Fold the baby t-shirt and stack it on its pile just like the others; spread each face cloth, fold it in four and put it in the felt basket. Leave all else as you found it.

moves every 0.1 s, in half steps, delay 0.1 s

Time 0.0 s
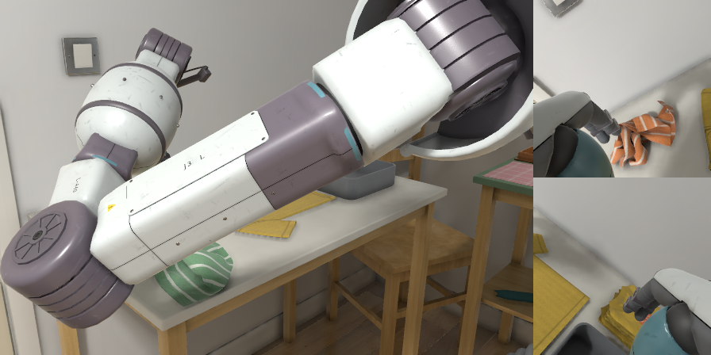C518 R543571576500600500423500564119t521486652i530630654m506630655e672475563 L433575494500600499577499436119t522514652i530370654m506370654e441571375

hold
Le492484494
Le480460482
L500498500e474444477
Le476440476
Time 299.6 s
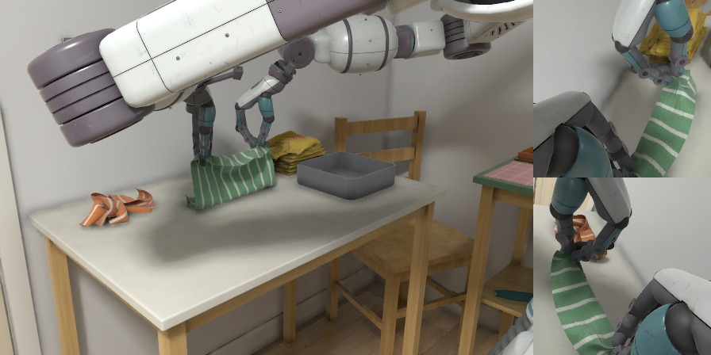C518 R493579557510600498402510518000t522551652i529570654m505568653e627511572 L462580527501600490513490401000t521448651i529431654m506433652e446524394

R523532474 L526532476e502510478
R524530476 L524530476
R524530476e516504498 L524530476
R524532476 L521530474
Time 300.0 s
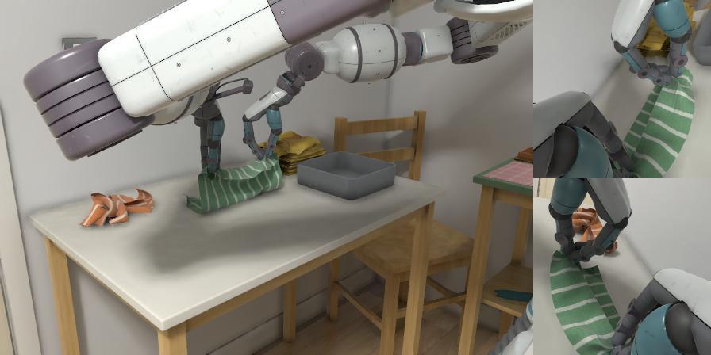C518 R498586551510600498402510518000t522551652i529570654m505568653e631513571 L467586522501600490513490401000t521448651i529431654m506433652e447527389

R524530476 L524530476
R526528476 L524530476502500500500
R526528476500500502500 L526528476
R523528474 L523528474502500500500
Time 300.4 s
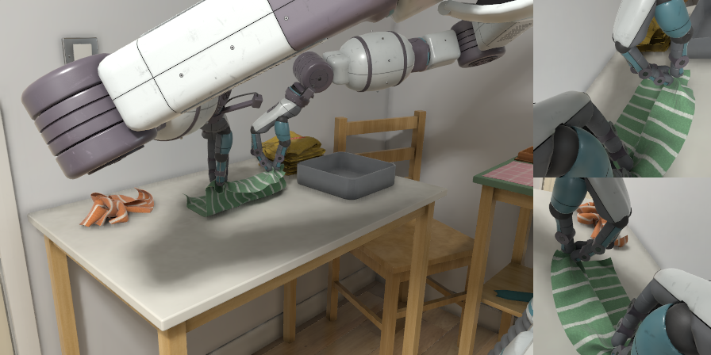C518 R504592546509600498402509518000t522551652i529570654m505568653e635516570 L472592516501600491513491401000t521448651i529431654m506433652e448531384

R522526476500500502500 L523526474
R522524478500500502500 L524526476502500500500
R522522478 L522522478
R522520480500500502500 L520518480502500500500
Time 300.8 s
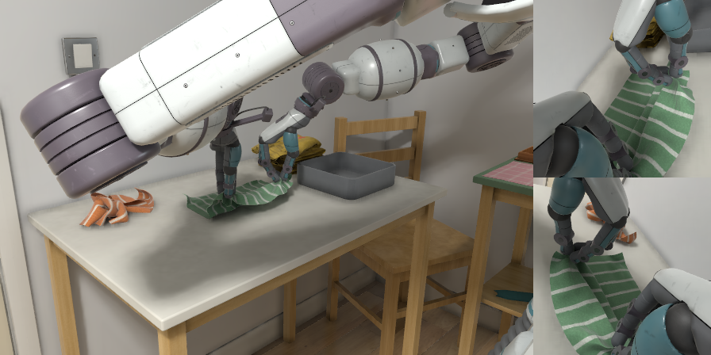C518 R508598541508600498402508518000t522551652i529570654m505568653e639518569 L477598511501600493513493401000t521448651i529431654m506433652e450534379

R520518482 L518518482e502504482
R518516480500500502500 L518516482
R518514480 L516514482
R518514482 L518516480502500500500
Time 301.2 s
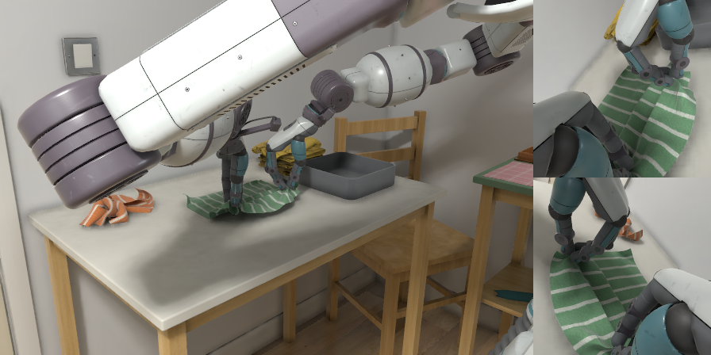C518 R512601537506600498402506518000t522551652i529570654m505568653e642520568 L481601507501600493513493401000t521448651i529431654m506433652e451535375

R518516482 L520516480
R518514482500500502500 L518514482
R518512484e512500498 L516510484
R516512486e508498500 L516510486
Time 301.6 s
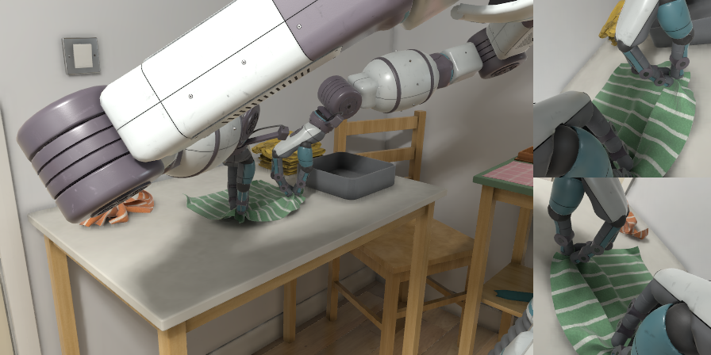C518 R516604533505600498402506518000t522551652i529570654m505568653e645521567 L484604503500600494513494401000t521448651i529431654m506433652e452538371

R512508488 L514510488
R510508490 L510508490502500500500
R506506492 L506506492
R504504494 L504504494
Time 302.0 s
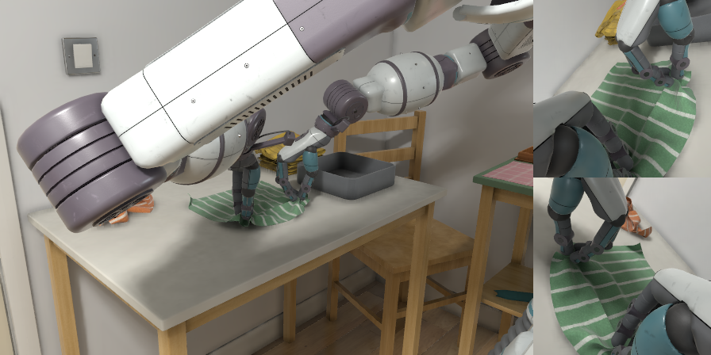C518 R518606531505600498402506518000t522551652i529570654m505568653e646521566 L487606501500600495513495401000t521448651i529431654m506433652e453539369

hold
hold
hold
R500496500 L500496500
R498492502 L500492500
